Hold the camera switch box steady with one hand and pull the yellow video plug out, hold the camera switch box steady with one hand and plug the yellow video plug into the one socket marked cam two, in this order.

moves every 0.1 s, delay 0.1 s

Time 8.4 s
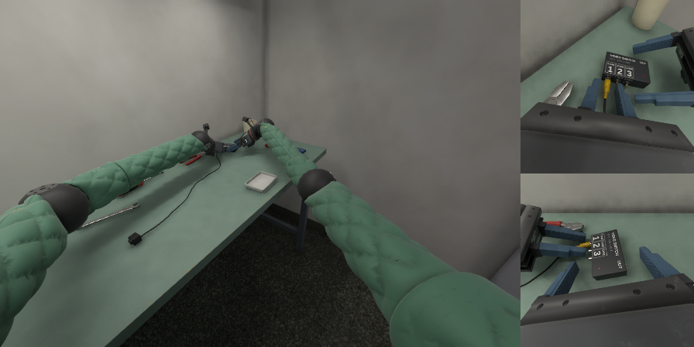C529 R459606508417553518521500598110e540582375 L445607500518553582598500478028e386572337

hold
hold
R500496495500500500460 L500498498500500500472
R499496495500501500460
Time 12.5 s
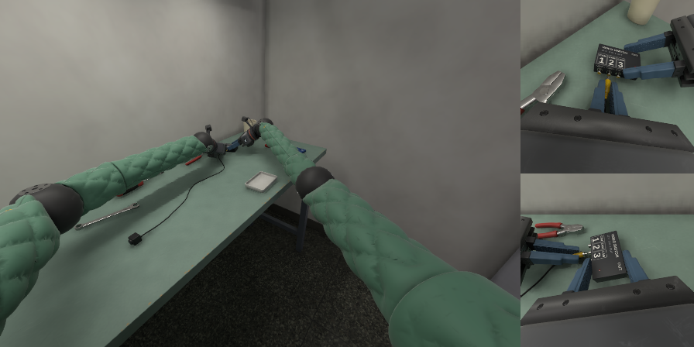C529 R458605508418554518522501598054e539581375 L449608496519555582598500478010e383572336

L500498503
L501498503500500500500
L502498503
R501497492500499500500 L501498503
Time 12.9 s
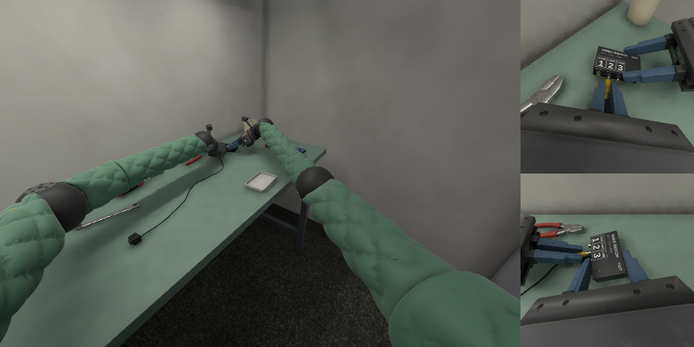C529 R458605508418554518522501598054e539581375 L449607497518555582598500478010e385571337

R500497490500497500500 L501498503
L501498504501500500500
L501498505
R500497487 L502498505502500500500
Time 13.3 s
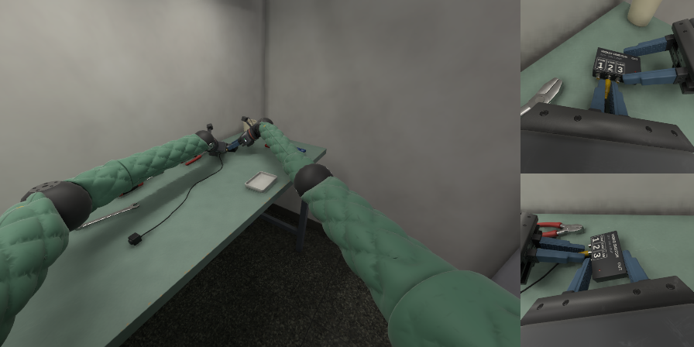C529 R458605509418554518521500598055e538579375 L449607499518555582598500478010e387571338

L502498505
R500498486499496501500 L502498505
L502498505
R498497488499497500500 L501498502501500499500
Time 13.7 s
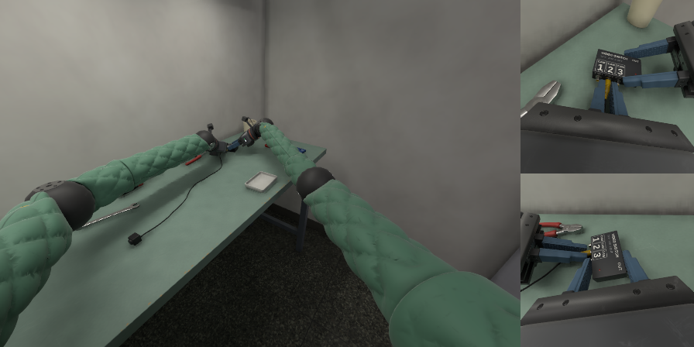C529 R458605509417553519522500598055e539581375 L449607500518555582598501478010e388571338

R499497490499499500500 L500498499
R500497492499501500500 L500498497500500500500
R502497494499502500500 L501498496
R502497496 L500498495
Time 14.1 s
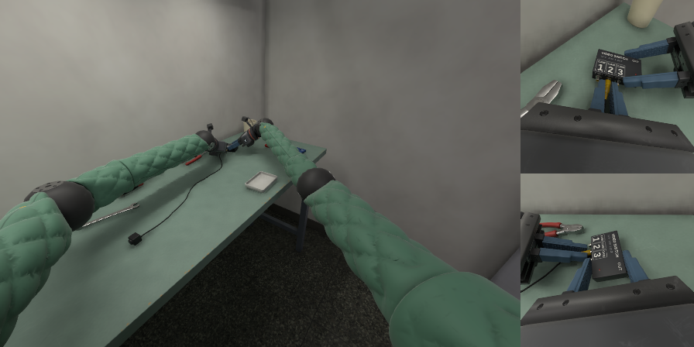C529 R458605508418554519523500597055e541583375 L449607500518555582598500478010e387571338

hold
L499498497
R501497495
L500498498
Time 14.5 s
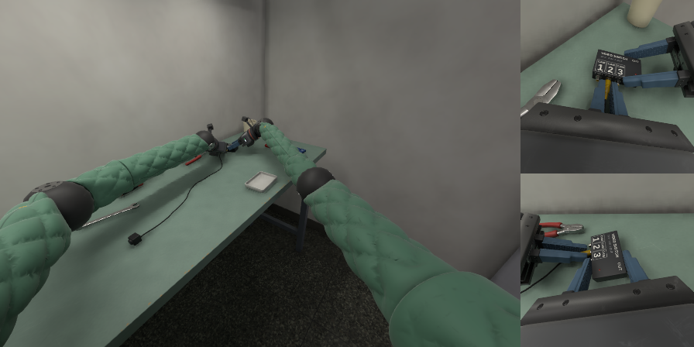C529 R458605508418554518522501597054e540582375 L449608499518554582598500478010e387571338

hold
hold
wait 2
L500498498
R501495495
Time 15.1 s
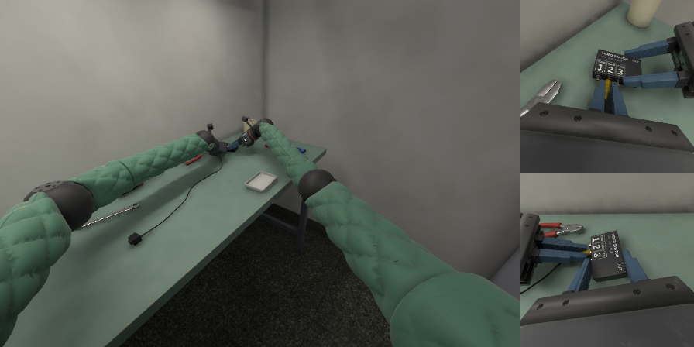C529 R458605508418554519523500597054e541583375 L449608499518555582598500478010e387571338

hold
hold
hold
R500496495500500501515 L500498498500500500510
hold
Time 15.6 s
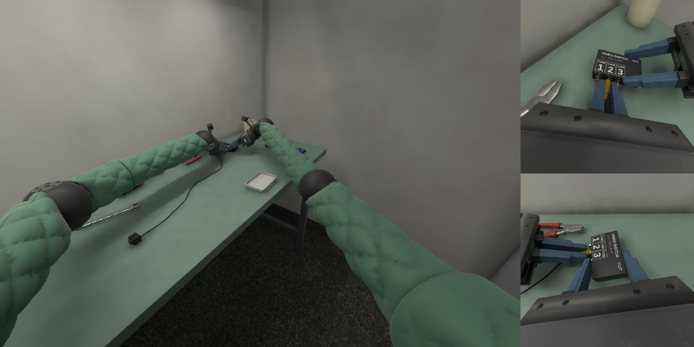C529 R458605508418554519523500597054e541583375 L449607499518555582598500478010e387571338

hold
hold
R503496495 L499497496
R508492494 L498492492
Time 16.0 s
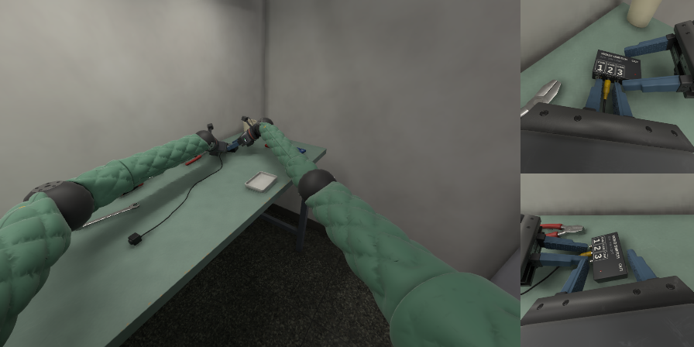C529 R458604508418554519523501597069e541583375 L449607499518555582598500478020e387571338

R514485493 L497485486
R521474493 L496474479
R525465492501500500500 L494466473
R527462492 L493462471
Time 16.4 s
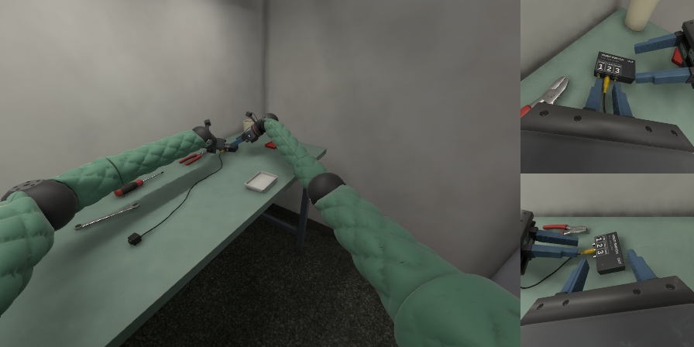C530 R465597506418554520524500597069e548586375 L448600493518554582598500478020e381569335

R525463493 L494464473
R519469494 L496470480
R514476495 L497477485e495492497
R509484497 L498484490e499494499
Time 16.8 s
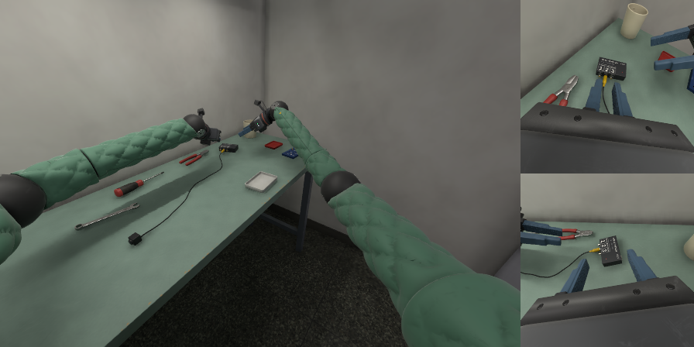C529 R476583504418554520524500597069e560585376 L446585483518554582598500478020e369562330

R505489497 L498489494
R501495497 L499496496
hold
hold
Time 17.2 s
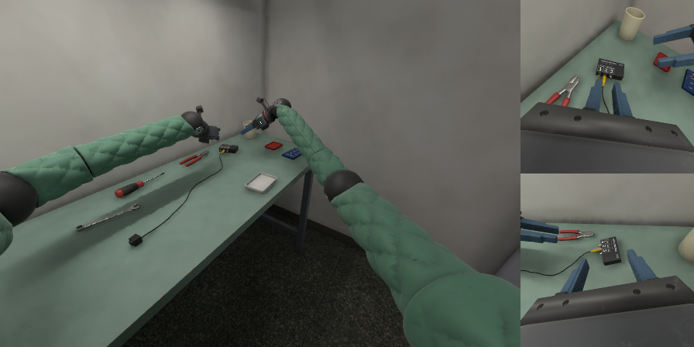C529 R477581504418554520523500597069e561584376 L445584481518555582598500478020e367560329

hold
hold
hold
L499498499
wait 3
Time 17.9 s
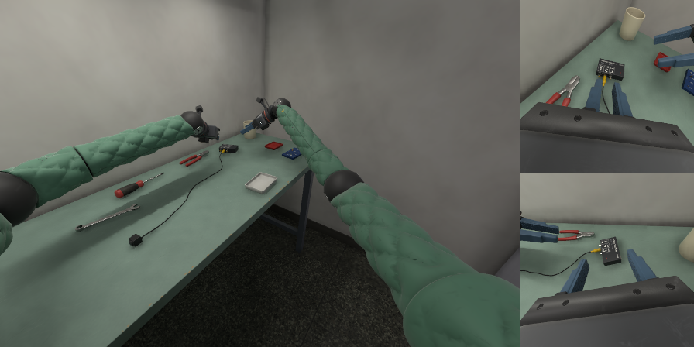C529 R477581504418554520523500597069e561584376 L445584481518555582598500478020e367560329

hold
hold
L499498498
hold
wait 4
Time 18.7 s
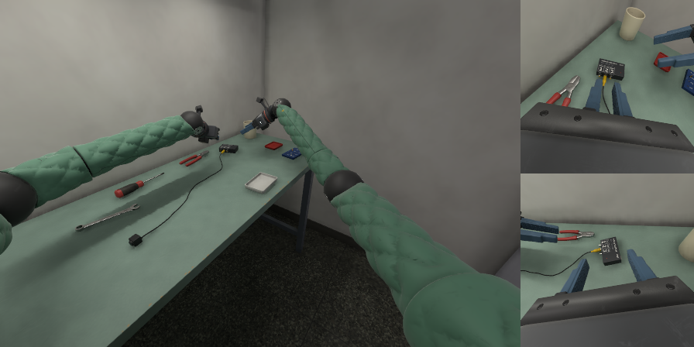C529 R477581504418554520523500597069e561584376 L445584481518555582598500478020e367560328

hold
hold
hold
hold
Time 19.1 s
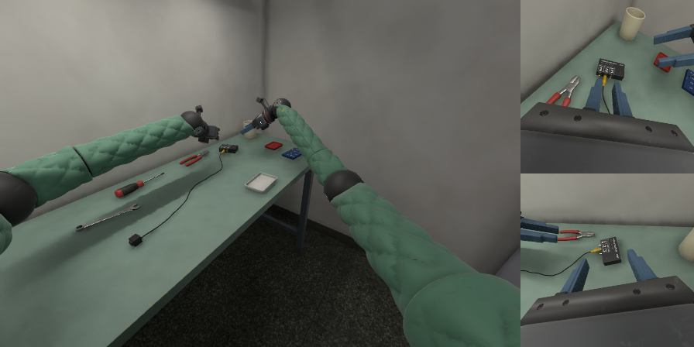C529 R477581504418554520523500597069e561584376 L445584481518555582598500478020e367560328

done
